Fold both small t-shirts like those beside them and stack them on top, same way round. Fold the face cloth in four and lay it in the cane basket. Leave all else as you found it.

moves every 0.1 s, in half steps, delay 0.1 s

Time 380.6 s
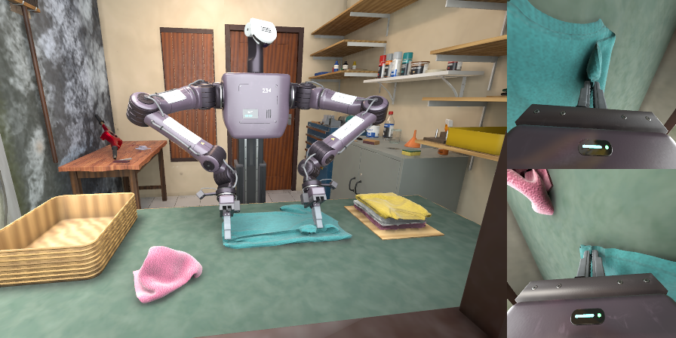C516 R482613434508579440489561579004e410513473 L559611449508579440510439421005e620514510

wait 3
L500498500
L499498499
L499498499
hold
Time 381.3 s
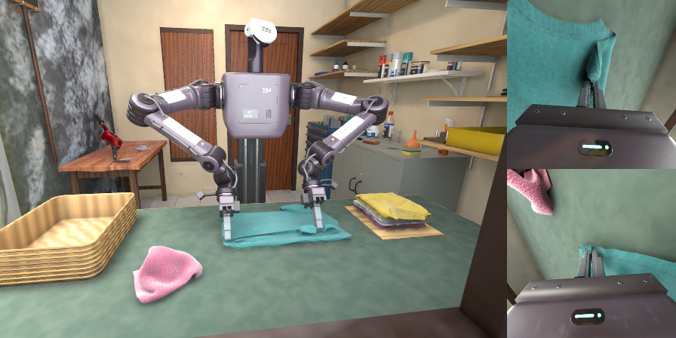C516 R482613434508579440489561579004e410513473 L559611449508579440510439421005e620514509

hold
R500496503500500500520 L500496503500500500519
R500494503 L500494503
hold
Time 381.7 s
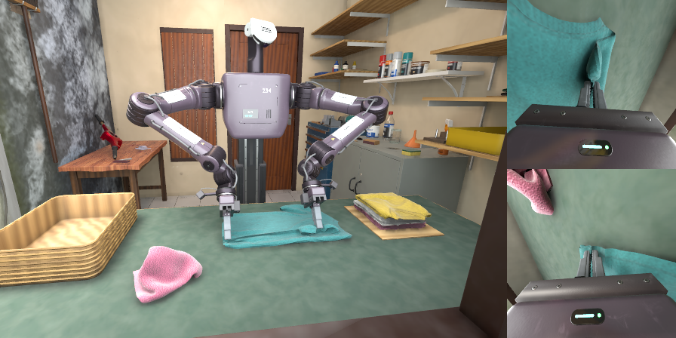C516 R482613434508580440489561579004e410513473 L559610449508580440510439421005e620514509

hold
R499498501 L500498500
hold
hold
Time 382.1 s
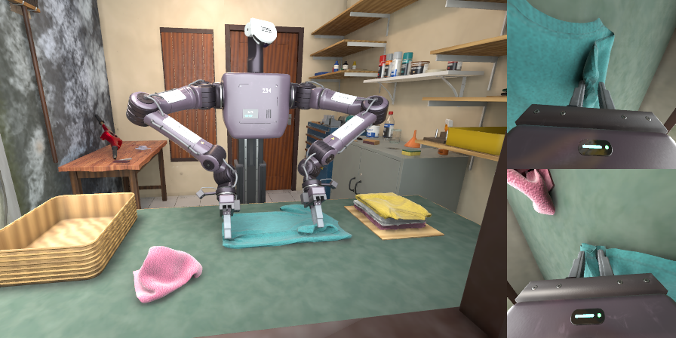C516 R482612434508579440489561579023e410513473 L559610449508580440510439421024e620514509

L498498504
R498498510499500499500 L499496511497500500500
R498496521497500500500 L498494521
R496490531 L496488531
R497482538 L495482539
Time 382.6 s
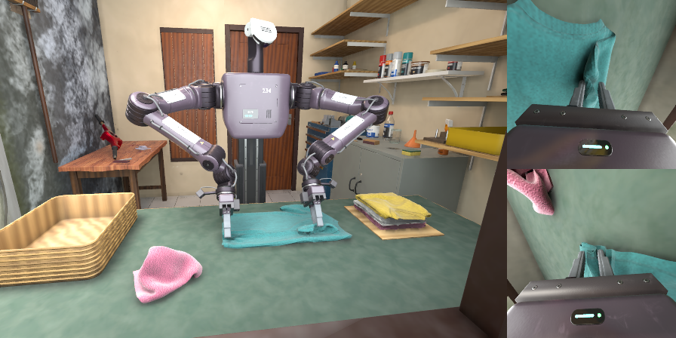C516 R482612437508579439489562578024e408513474 L558609452508579439510438422024e622514511

R495470539506500500500 L494472544506498500500
R495460542511500501500 L494462544513498502500e507500510
R495456542518500502500 L494456544518500502500e504492499
R494458544522500504503 L494458546521500502504e496490490
